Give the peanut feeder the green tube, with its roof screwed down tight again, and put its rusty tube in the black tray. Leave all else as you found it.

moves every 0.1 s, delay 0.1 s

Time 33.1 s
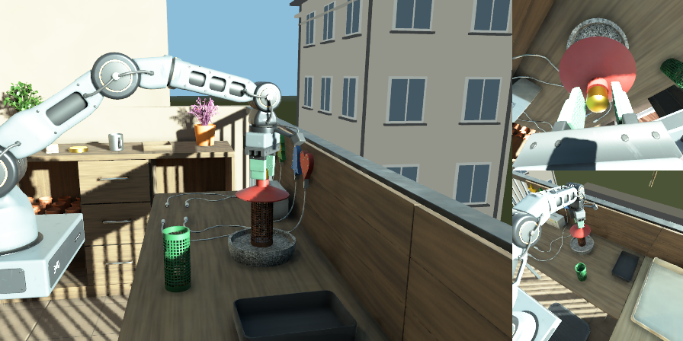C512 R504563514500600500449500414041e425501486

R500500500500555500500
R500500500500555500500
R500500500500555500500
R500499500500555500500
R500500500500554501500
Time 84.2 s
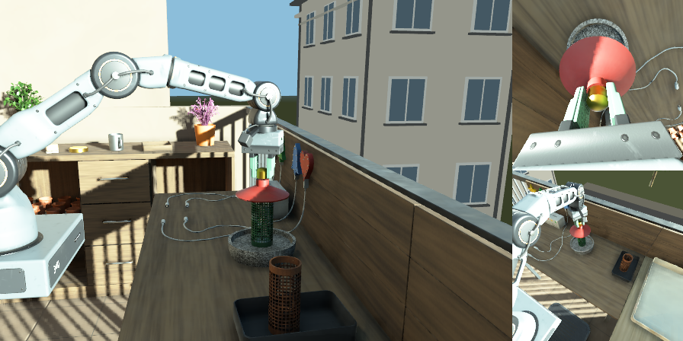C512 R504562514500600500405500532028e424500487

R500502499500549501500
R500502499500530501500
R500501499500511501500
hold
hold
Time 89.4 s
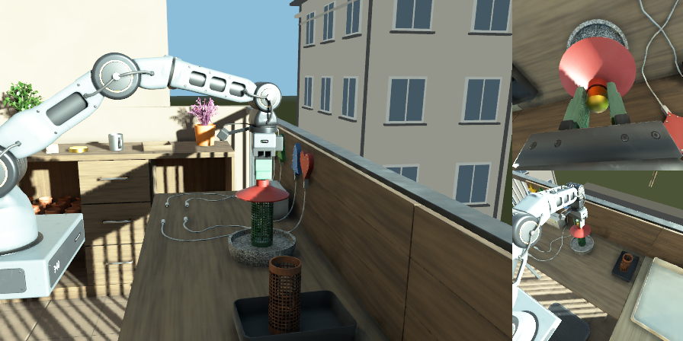C512 R504563514500600500494500600029e425501487

R500500499500543500500
R500500499500552500500
R500500499500554500500
R500500500499555500500
R500500500499555500500
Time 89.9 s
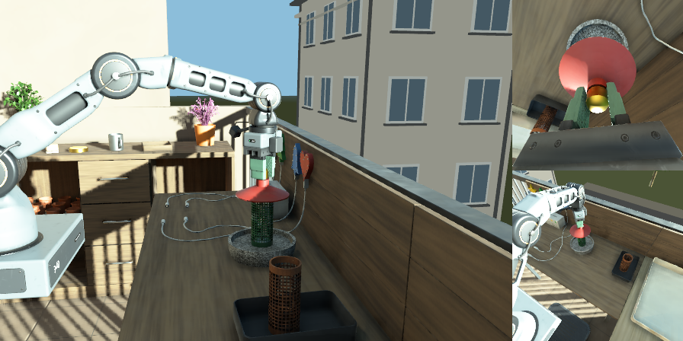C512 R504563514500600501563500578029e424501486

R500500500500555500500
R500500500500555500500
R500500499500555501500
R500500499500555501500
R500500499500554501500
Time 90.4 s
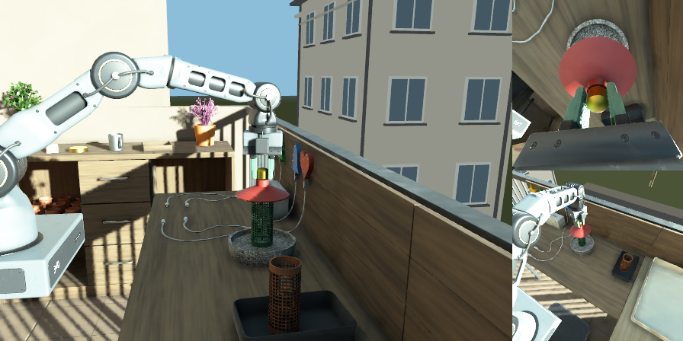C512 R504563514500600500599500485029e424500486

R500500499500554501500
R500500500500555501500
R500500500500555501500
R500500499500555501500
R500500499500555501500
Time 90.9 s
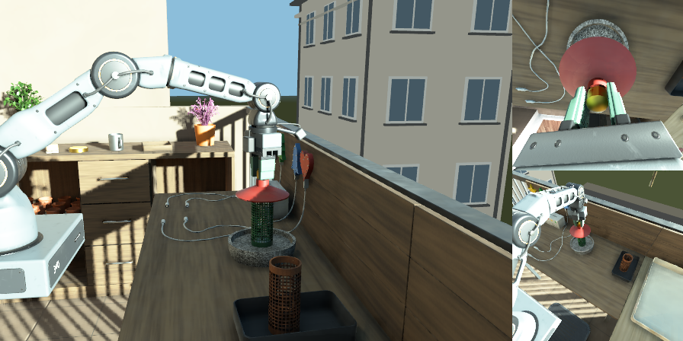C512 R504563514501600500539500408029e424500486

R500499499500555501500
R500499499500555501500
R500499499500555500500
R500499499500554500500
R500499499500554501500
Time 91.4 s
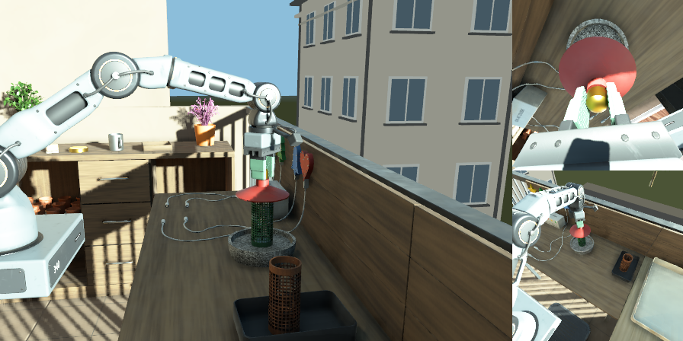C512 R504563514500600500441500419029e424500487

R500499499500555500500
R500499499500555500500
R500499499500555500500
R500499499500555500500
R500499499500555500500
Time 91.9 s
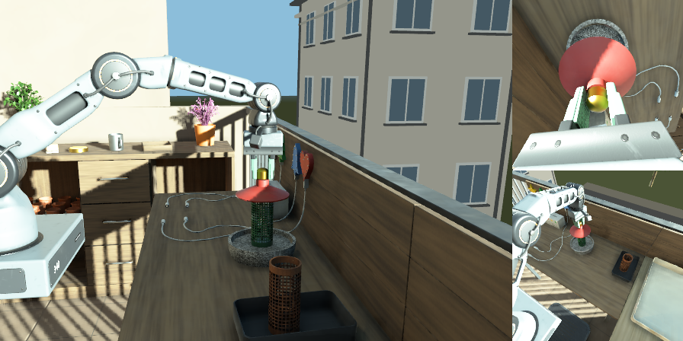C512 R504563514500600500400500508029e424501487

R500499499500555500500
R500499499500551500500
R500499499500532500500
R500499499500511500500
R500499499500502500500
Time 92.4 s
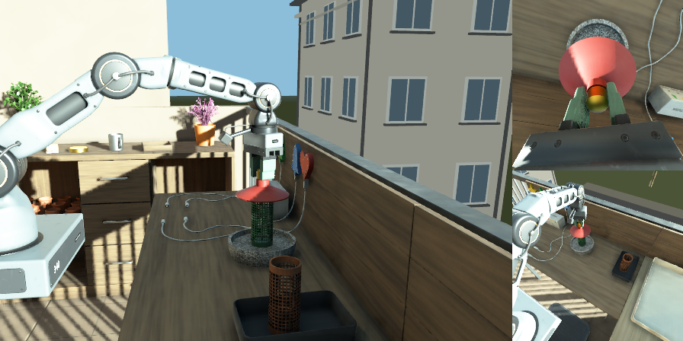C512 R504563514500600500444500583029e424501487

hold
hold
R500499499500499500512
hold
hold
hold
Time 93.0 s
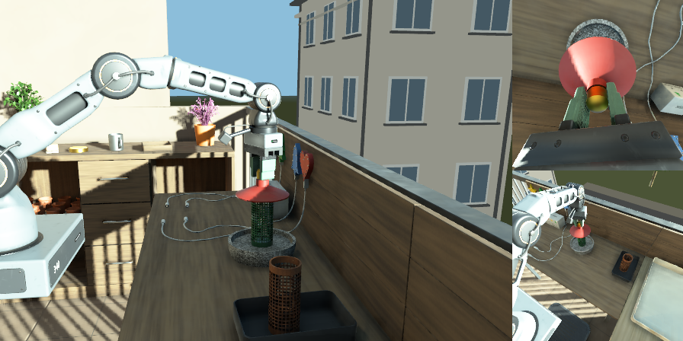C512 R504563514500600500445500584031e424501487

hold
hold
R500500500500496500500
R500500500500477500500
R500500500500457500500
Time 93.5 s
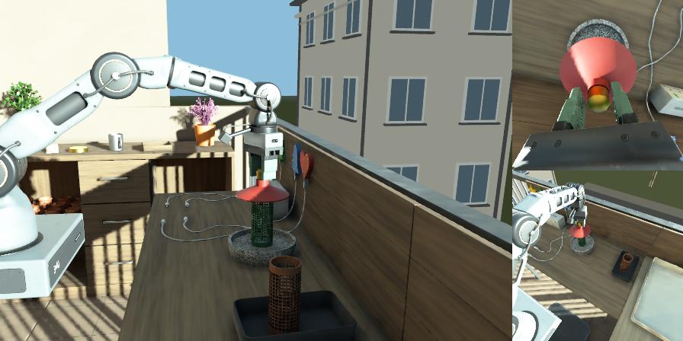C512 R504563513500600500440500580041e424501486

R500500500500447500500
R500500500500445500500
R500500500500445500500
R500500500500445500500
R500500500501446500500
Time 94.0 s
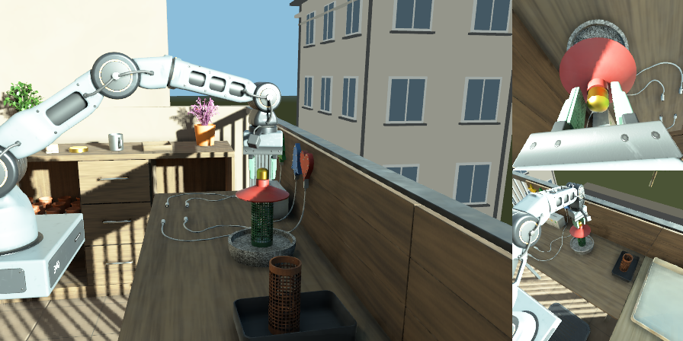C512 R504563514500600500400500494041e424501487

R500500500500445500500
R500500500500445500500
R500500500500445500500
R500500500500446500500
R500500500500445500500
